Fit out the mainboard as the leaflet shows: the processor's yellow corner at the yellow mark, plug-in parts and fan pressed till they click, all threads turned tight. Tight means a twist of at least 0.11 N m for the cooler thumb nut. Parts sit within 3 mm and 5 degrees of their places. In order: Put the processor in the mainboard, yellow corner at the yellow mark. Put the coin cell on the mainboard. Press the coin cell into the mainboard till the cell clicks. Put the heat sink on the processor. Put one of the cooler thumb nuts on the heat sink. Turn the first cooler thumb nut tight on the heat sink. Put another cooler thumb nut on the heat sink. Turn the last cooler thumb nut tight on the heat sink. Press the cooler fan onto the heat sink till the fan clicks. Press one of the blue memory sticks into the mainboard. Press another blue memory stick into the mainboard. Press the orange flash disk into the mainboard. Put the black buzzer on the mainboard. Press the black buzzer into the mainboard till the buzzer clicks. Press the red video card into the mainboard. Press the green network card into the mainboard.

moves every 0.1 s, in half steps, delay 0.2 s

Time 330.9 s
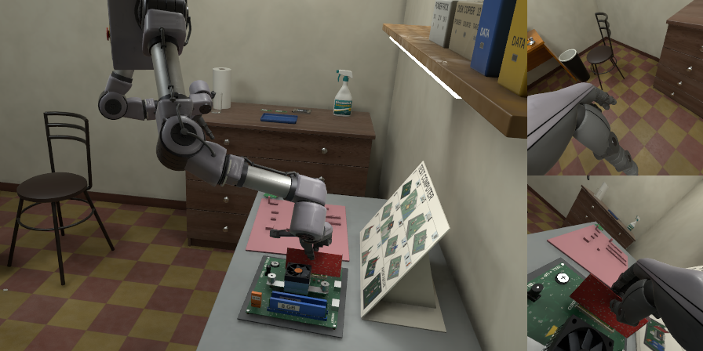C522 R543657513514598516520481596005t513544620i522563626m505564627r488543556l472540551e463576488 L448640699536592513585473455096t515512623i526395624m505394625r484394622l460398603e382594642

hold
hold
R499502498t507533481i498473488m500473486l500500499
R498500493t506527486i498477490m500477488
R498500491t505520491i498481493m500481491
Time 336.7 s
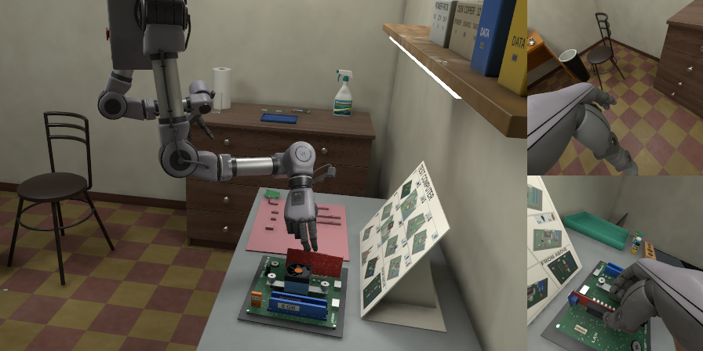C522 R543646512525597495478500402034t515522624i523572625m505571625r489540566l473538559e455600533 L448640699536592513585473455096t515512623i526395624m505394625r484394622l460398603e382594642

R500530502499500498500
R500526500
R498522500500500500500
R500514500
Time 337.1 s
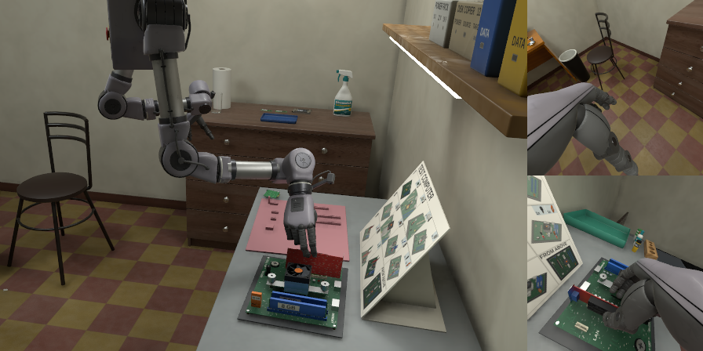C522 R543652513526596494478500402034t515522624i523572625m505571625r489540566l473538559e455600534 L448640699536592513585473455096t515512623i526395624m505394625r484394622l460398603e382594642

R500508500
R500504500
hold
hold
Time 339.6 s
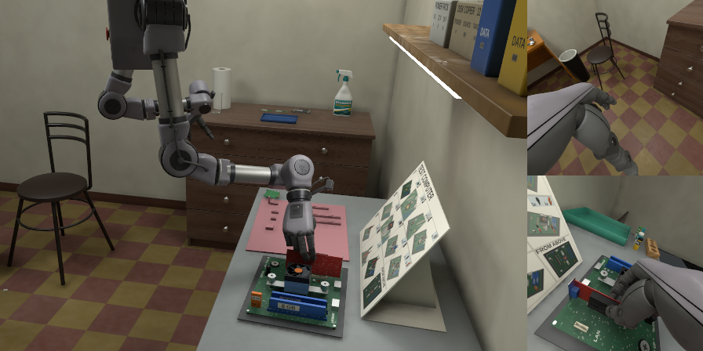C522 R543655512525597494478500402006t514533624i521554625m505554625r489540561l473538556e454600533 L448640699536592513585473455096t515512623i526395624m505394625r484394622l460398603e382594642

R495504497507500496500r500501497l500501498
R495506497505500497500
R494510499
R496514501r500501499l500501498
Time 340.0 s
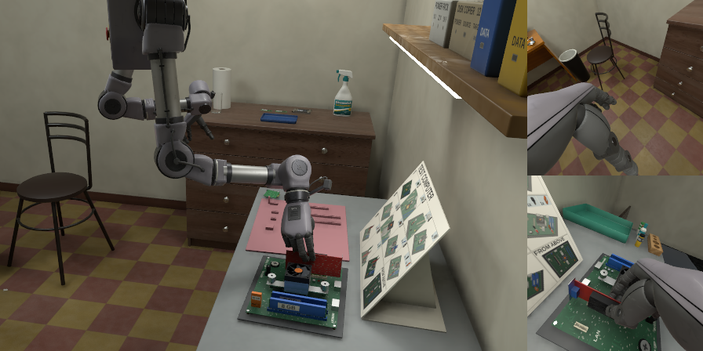C522 R542655511529596500479506402006t514533624i521554625m505554625r488541558l473539554e452599530 L448640699536592513585473455096t515512623i526395624m505394625r484394622l460398603e382594642

R493516502
R493518502
hold
hold
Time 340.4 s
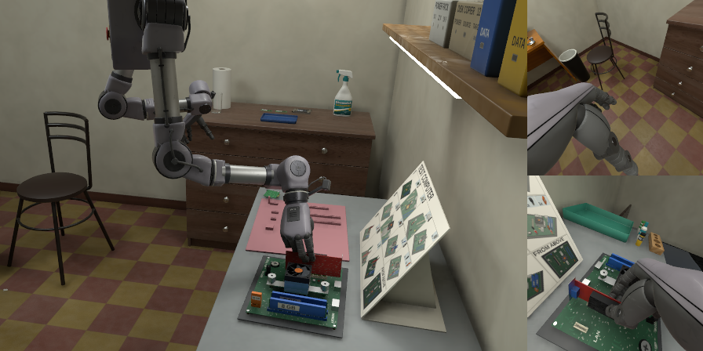C522 R542655511530595500479507402006t515533624i521554625m505554625r488542557l472540552e451599530 L448640699536592513585473455096t515512623i526395624m505394625r484394622l460398603e382594642

R493520502t507542477i498479489r500501499l500501499
R493524502t507544475i498478488m500478487
R491526504
R491528504
R489530503
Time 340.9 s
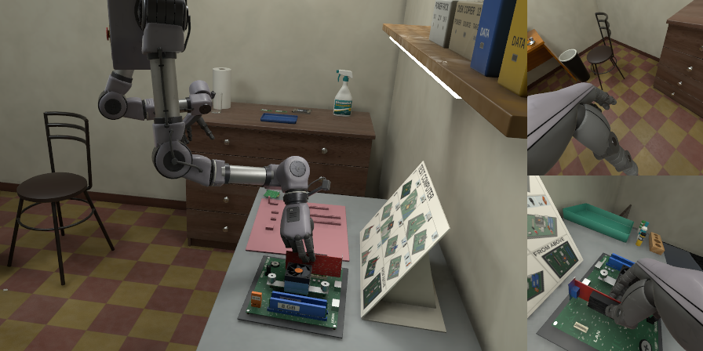C522 R542655511530595500479507402006t515533624i521554625m505554624r488543556l472541551e451599530 L448640699536592513585473455096t515512623i526395624m505394625r484394622l460398603e382594642

R487532503
hold
hold
hold
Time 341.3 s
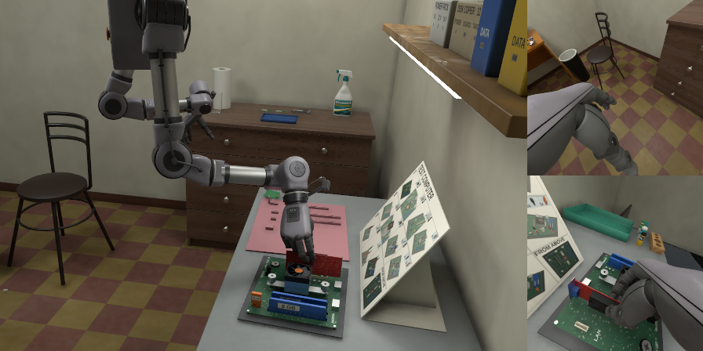C522 R542655511531595500479507402006t515532624i521553624m505553624r488543556l472541551e451599530 L449640699536592513585473455096t515512623i526395624m505394625r484394622l460398603e382594642

R487532501502502507500t507547472i498478488m500478487
R490532500504502507500t508548470i498477487m500477486
R490534500504500509500
R488534499504500507500
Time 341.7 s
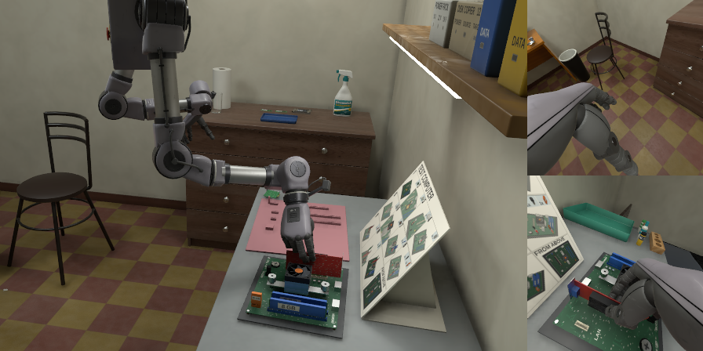C522 R542656511530595501479508403006t514532624i521553624m505553624r488543556l472541551e451599530 L449640699536592513585473455096t515512623i526395624m505394625r484394622l460398603e382594642

R487534501
R485536502
hold
hold
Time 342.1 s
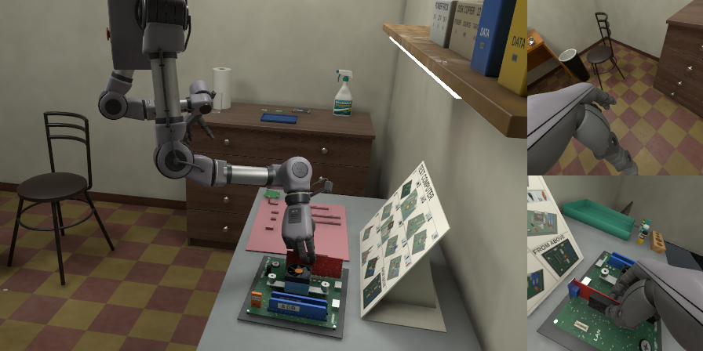C522 R542656510529596503479509403006t514531624i521552624m505552623r488543556l472541551e452599529 L449640699536592513585473455096t515512623i526395624m505394625r484394622l460398603e382594642

R489526503
R493516502
R498506501
R502498500
R502494499
R504492499500500502500
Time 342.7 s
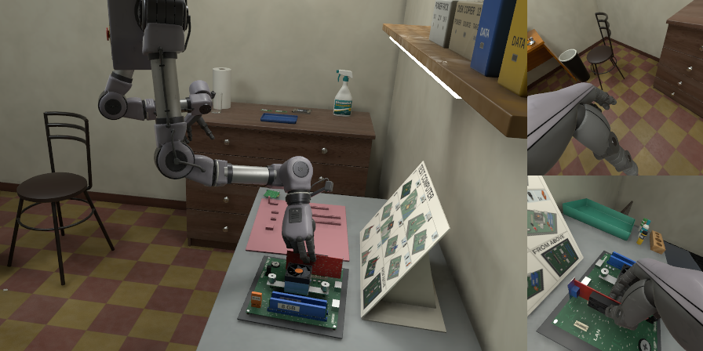C522 R542655510527596503479509403006t514531624i521552624m505553624r488543556l472541551e453599529 L448640699536592513585473455096t515512623i526395624m505394625r484394622l460398603e382594642

hold
hold
hold
R502496499t504528489i499488494m500487493
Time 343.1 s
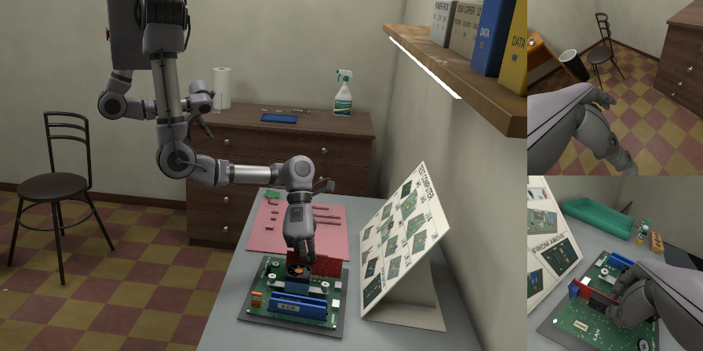C522 R543655510526597503478508403006t514532624i521553624m505553624r488543556l472541551e454599529 L448640700536592513585473455096t515512623i526395624m505394625r484394622l460398603e382594642

R502500500t500499500i500499500m500499500
Ri500501500m500501500
R500498500
R500486502t500501499i500501499m500501499
R500468500t500500499
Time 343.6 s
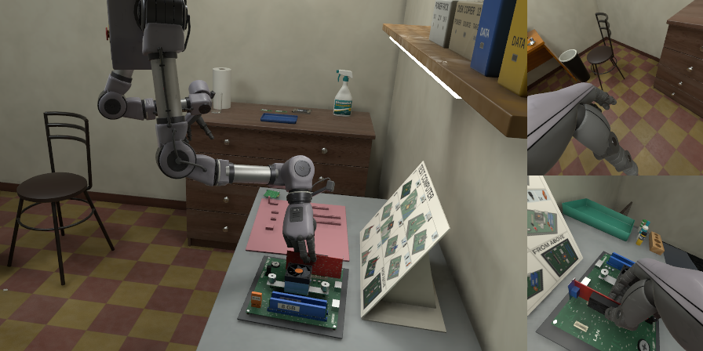C522 R543655510526596503479509403011t514529624i521555625m505555625r488543556l472541551e454599529 L448640699536592513585473455096t515512623i526395624m505394625r484394622l460398603e382594642

R500442500t500496500i500505500m500504500
R500426500t501494501i501510501m500512500r500498505l500498504
R500434502t501496501i501511501r500499505l501497505
R500452500t501499501m500507501r500499505l501498506
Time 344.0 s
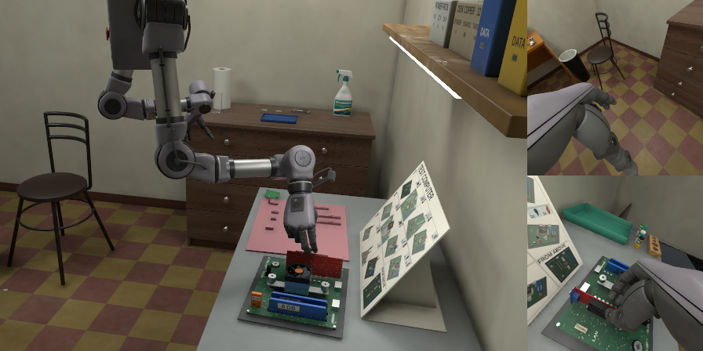C522 R543644510526596503479509403018t514526624i522560624m505560625r488542557l472540551e454598526 L448640699536592513585473455096t515512623i526395624m505394625r484394622l460398603e382594642

R500476500t501501500r500499505l500499505
Rr500499505
Rt500501500r500499504l500500502
hold
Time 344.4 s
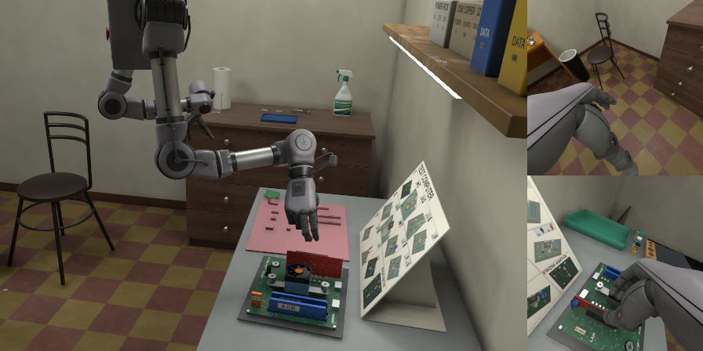C522 R543638510526596503479509403026t515526624i522567625m505567626r489541564l473538558e454598524 L448640699536592513585473455096t515512623i526395624m505394625r484394622l460398603e382594642

Rl500500501
hold
Rt500499500i500502501m500500499
Rt500491502i501511503m500492494
Rt500478502i502525503m500479476
Rt500468499i503532499m500478461
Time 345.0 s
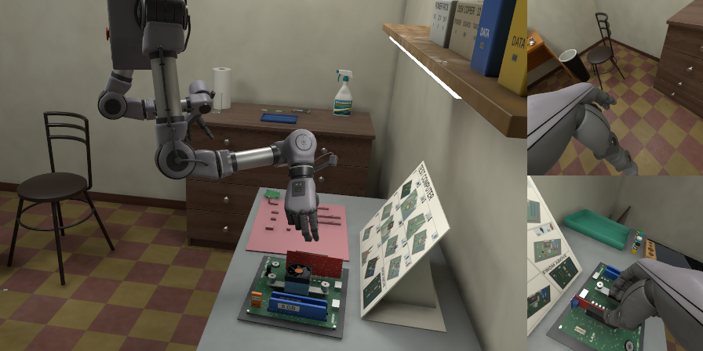C522 R543638510526596503479509403029t515524625i523571626m505565624r489540566l473538560e454598524 L448640699536592513585473455096t515512623i526395624m505394625r484394622l460398603e382594642

Rt500471497i502525496m500487459
Rm500497473
hold
hold
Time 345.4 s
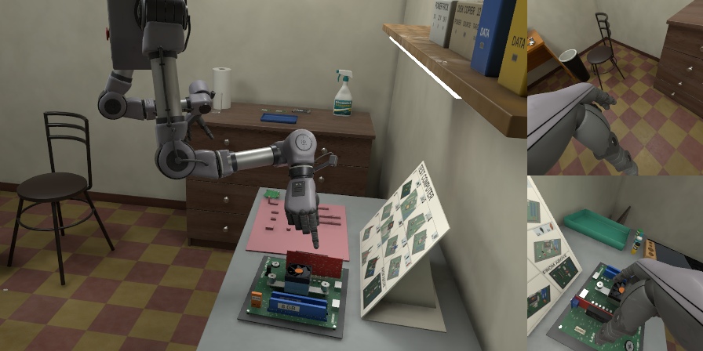C522 R543638510526596503479509403067t515490624i525600626m505544578r489540566l473538560e454598524 L448640699536592513585473455096t515512623i526395624m505394625r484394622l460398603e382594642

hold
B501503499
B503509498
B507519495
B510529492
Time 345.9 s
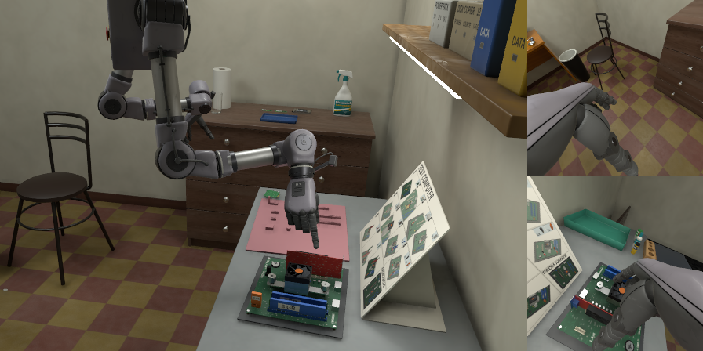C522 R542638510526596503478509403069t515488623i525600626m505544575r489540566l473538560e454598526 L448640700536592513585473455096t515512623i526395624m505394625r484394622l460398603e382594643

B514539488
B517548486
B520555484
B522560483
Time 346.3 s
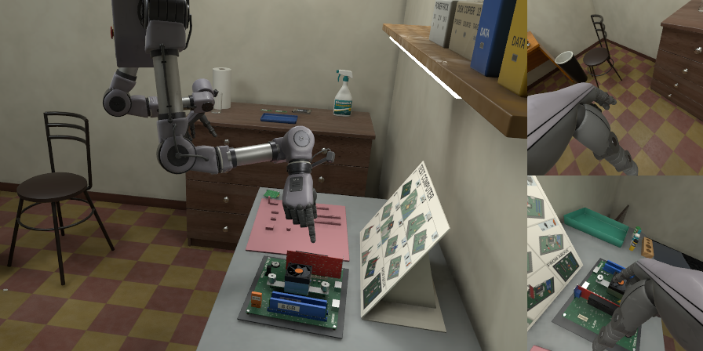C522 R541638521526596502476509403069t515488623i525600626m505543575r489540566l473538560e453598540 L452640713537592512584473453096t515512623i526395624m505394625r484394622l460398603e384594660

B523562482
B524565481
B524567481
B524567481
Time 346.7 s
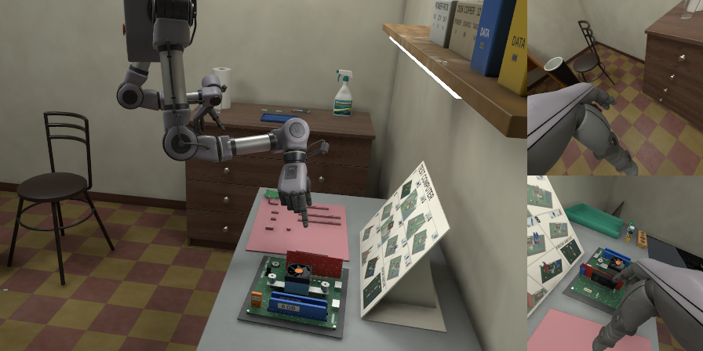C522 R539638542526596501471509405069t515488623i525600626m505543575r489540566l473538560e452598566 L459640738537592510581473449096t515512623i526395624m505394625r484394622l460398603e390594689

B524564481
B522559482
B520554484
B517547487
